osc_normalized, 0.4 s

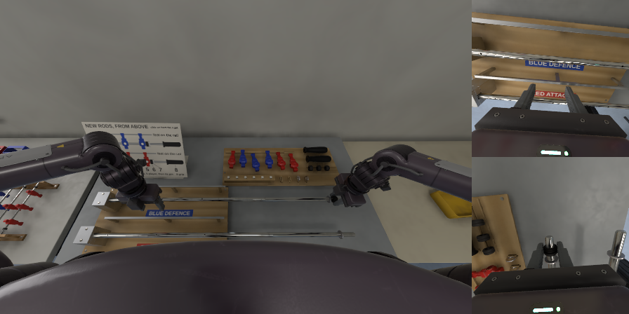R 347 -401 80, 0 0 -100, -100 0 0, 26. L 297 297 140, -13 0 -99, 0 -100 0, 60. Base. Head 0 56. Camera 125 -1 715, 56 0 -83, 0 -100 0

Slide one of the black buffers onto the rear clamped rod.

[0.000, -0.002, 0.003, 0.000, 0.000, 0.000, 0.23, 0.000, 0.000, 0.000, 0.000, 0.000, 0.000, -0.08, 0.000, 0.000, 0.000, 0.000, 0.000]
